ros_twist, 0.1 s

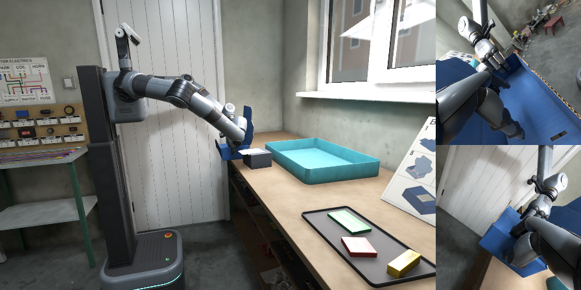R 563 -105 846, 5 21 -98, 3 98 21, 6, tips 18 37 122, 25 60 123, 6 59 123, -14 45 58. L 598 43 861, 6 -2 -100, 4 100 -2, 63, tips 16 8 123, 28 -100 126, 6 -44 73, -13 -40 65. Base. Camera 274 -1329 1192, 16 96 -23, 98 -18 -6

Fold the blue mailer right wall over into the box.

right_twist: {linear: {x: 0.000, y: 0.000, z: 0.000}, angular: {x: 0.00, y: 0.00, z: 0.00}}
right_gripper: {position: 0.000}
right_thumb: {thumb_x: 0.000, thumb_y: 0.000, thumb_z: 0.000}
right_index: {index_x: 0.000, index_y: 0.000, index_z: 0.000}
right_middle: {middle_x: 0.000, middle_y: 0.000, middle_z: 0.000}
right_ring: {ring_x: 0.000, ring_y: 0.000, ring_z: 0.000}
left_twist: {linear: {x: -0.063, y: 0.012, z: 0.087}, angular: {x: 0.12, y: 0.06, z: 0.65}}
left_gripper: {position: 0.065}
left_thumb: {thumb_x: 0.000, thumb_y: 0.000, thumb_z: 0.000}
left_index: {index_x: 0.000, index_y: 0.000, index_z: 0.000}
left_middle: {middle_x: 0.000, middle_y: 0.000, middle_z: 0.000}
left_ring: {ring_x: 0.000, ring_y: 0.000, ring_z: 0.000}
cmd_vel: {linear: {x: 0.000, y: 0.000}, angular: {z: 0.00}}
